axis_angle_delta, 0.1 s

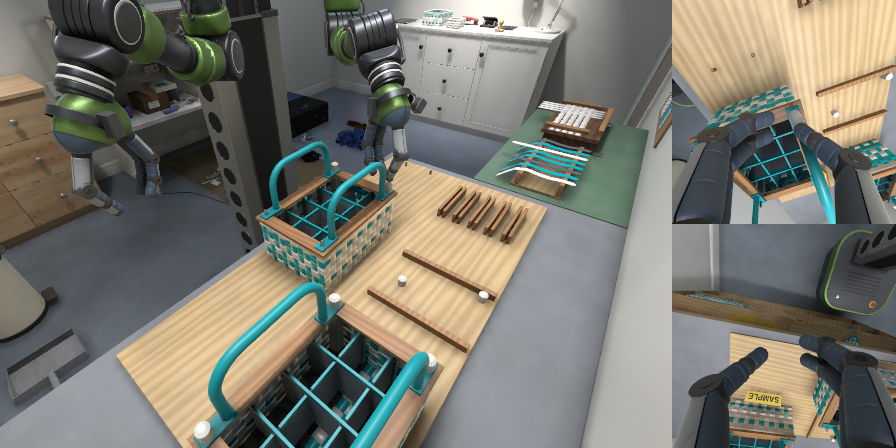R 252 -503 999, 0 0 -100, -29 96 0, 34, tips 0 -26 146, 12 25 147, -12 25 147. L 475 -137 952, 9 -17 -98, 91 -39 15, 21, tips 0 20 146, 12 -19 146, -12 -18 146. Base. Camera 758 -616 1273, -50 59 -64, 77 63 -3

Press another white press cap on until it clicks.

right position: 0.0 0.0 0.0; gripper: 3.4; thumb: 0.0 0.0 0.0; index: 0.0 0.1 0.0; middle: 0.0 0.1 0.0
left position: -0.1 0.1 -0.1; rotation: 0.47 0.88 0.03 0.6; gripper: 2.1; thumb: 0.0 0.0 0.0; index: 0.0 0.0 0.0; middle: 0.0 0.0 0.0
base: 0.0 0.0 0.0
